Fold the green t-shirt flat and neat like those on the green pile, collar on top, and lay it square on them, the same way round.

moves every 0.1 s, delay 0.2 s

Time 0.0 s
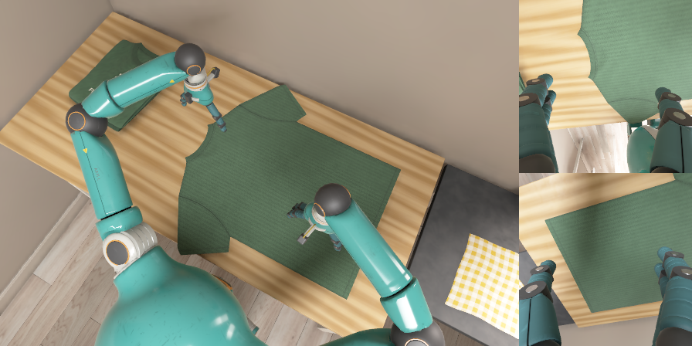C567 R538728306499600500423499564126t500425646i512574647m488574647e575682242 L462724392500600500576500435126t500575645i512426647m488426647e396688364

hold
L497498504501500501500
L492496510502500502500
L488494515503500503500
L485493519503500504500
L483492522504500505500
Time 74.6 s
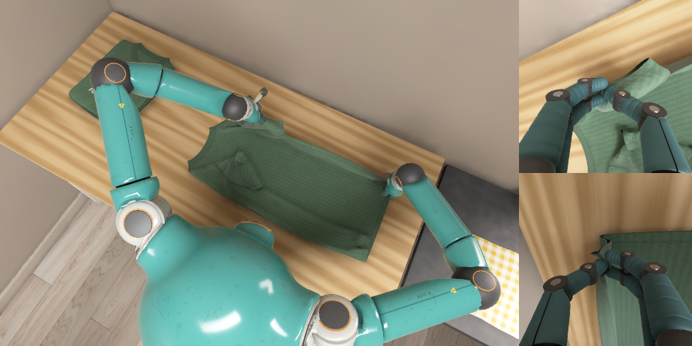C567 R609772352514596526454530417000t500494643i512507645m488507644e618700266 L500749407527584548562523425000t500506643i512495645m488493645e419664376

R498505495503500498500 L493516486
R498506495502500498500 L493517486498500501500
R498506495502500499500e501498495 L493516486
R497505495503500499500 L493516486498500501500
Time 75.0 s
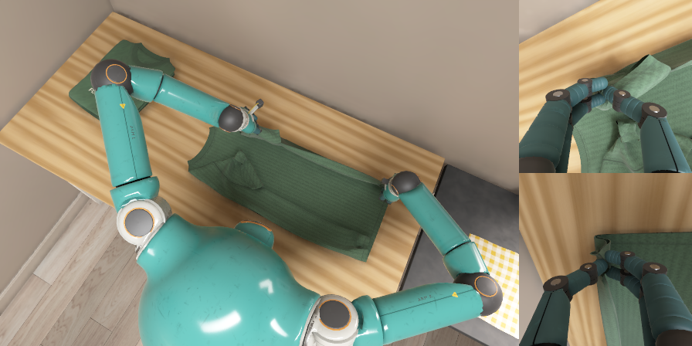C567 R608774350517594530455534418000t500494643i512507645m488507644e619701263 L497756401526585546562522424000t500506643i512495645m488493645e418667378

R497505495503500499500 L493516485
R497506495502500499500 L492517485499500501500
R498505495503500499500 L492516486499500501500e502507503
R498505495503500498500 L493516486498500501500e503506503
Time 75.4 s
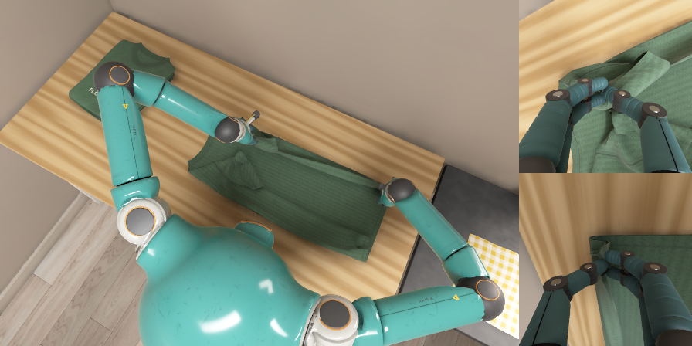C567 R607777348518593533455538419000t500494643i512507645m488507644e619701261 L494763394525586544561521424000t500505643i512495645m488493645e418671379

R498506495502500498500 L493516486498500501500e503507503
R497505495502500499500 L492516486498500501500
R497505495503500499500 L492516486
R497506495503500499500 L493517486499500501500
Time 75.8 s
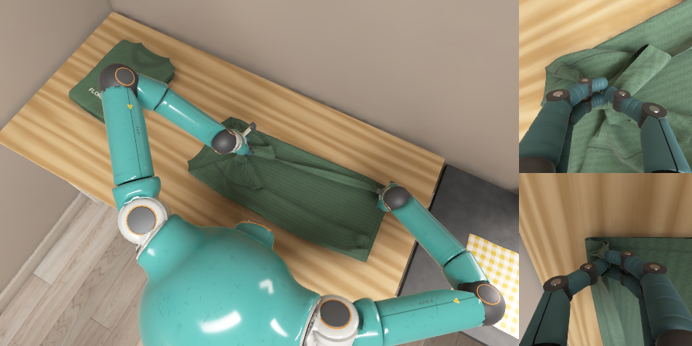C567 R606779346521591536456542421000t500494643i512507645m488507644e620702258 L490770388523588542561520424000t500505643i512495645m488493645e419674380

R498506495503500499500 L493516487498500501500
R499505495502500498500 L493515487
R498503497501500499500 L495509492
R499501499 L499503497
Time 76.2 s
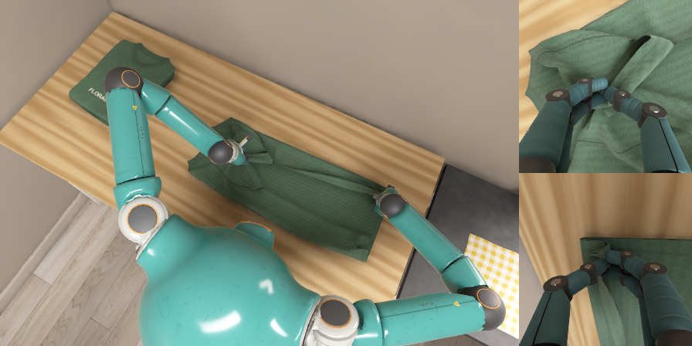C567 R605782344522589540457546422000t500494643i512507645m488507644e620703256 L487777383522589540561519423000t500505643i512495645m488493645e420679382

hold
L500500500
hold
hold
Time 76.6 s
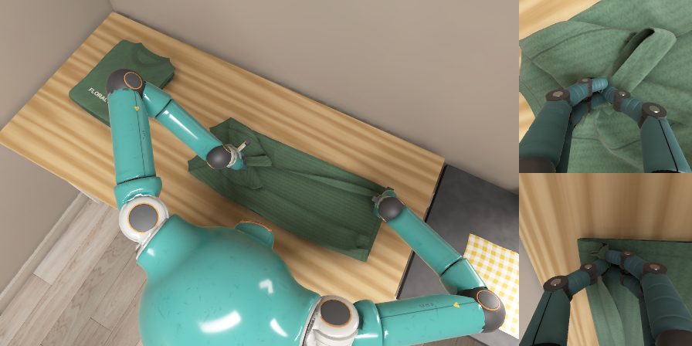C567 R605782343523589541457547423000t500494643i512507645m488507644e620703256 L486779381522589540561519423000t500505643i512495645m488493645e420680382

Lt500480488
hold
R500500499 L500500499
R498500496 L499500497499500501500
R496500493 L498500495498500501500
R495500490 L498500494498500501500
R494500488 L498500493498500501500
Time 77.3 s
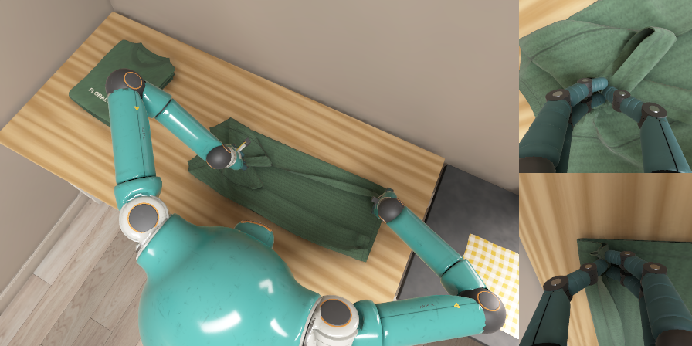C567 R604782342523588541457547423000t500494643i512507645m488507644e620703255 L486779380521590539561519423000t500505643i512495645m488493645e420680382

R494500488 L498500492498500501500
R494500488 L497500492497500502500e502494500
R494500488 L497500492497500502500
R495500488 L498500493498500501500
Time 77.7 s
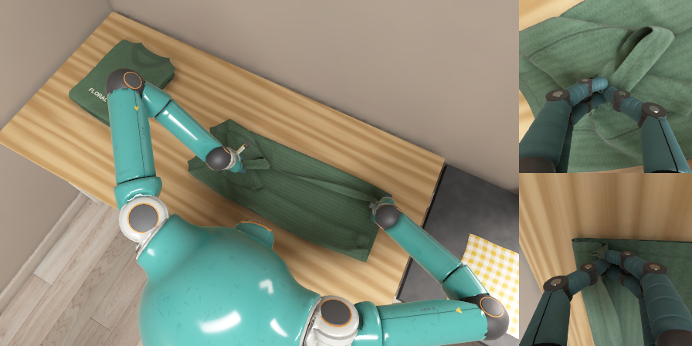C567 R601782337523588541457547423000t500494643i512507645m488507644e620703251 L485779377520591535560517422000t500505643i512495645m488493645e420679382

R496499490 L498500494498500501500
R496500493 L498500496
R498500497 L499500498
hold
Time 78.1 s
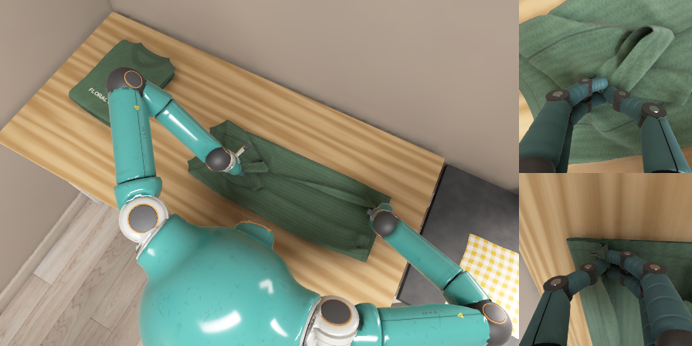C567 R599782333523588541457547423000t500494643i512507645m488507644e620702249 L484779374518593533560516422000t500505643i512495645m488493645e421678382

hold
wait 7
R500500500499500501500t500516492i500487494m500488495 L500499500499500500500t500482490i500514493m500515493
R500499501497500502500t500513493i500489495m500490496 L501499500498500501500t500493496i500505497m500507497
R501499501495500502500t500509496i500492497m500493498 L501499501498500501500t500504502i500497501m500498501
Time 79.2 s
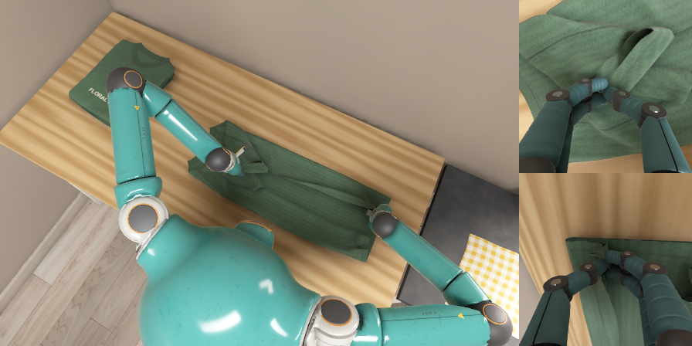C567 R599782332522589540457546422000t500494643i512507645m488507644e620702249 L484779374518593532560515422000t500505643i512495645m488493645e421678382

R501499501494500503500t500499500i500501500m500501500 L500499501498500501500t500510503i500492502m500493502
R501499501493500504500t500492502i500506501m500506501 L500498501497500502500t500512503i500491502m500491502
R501498502493500504500t500490502i500508501m500507501 L501498500497500502500t500509502i500493501
R502499502493500504500t500487502i500510501m500510501 L501498501497500502500t500506500i500494500m500494500
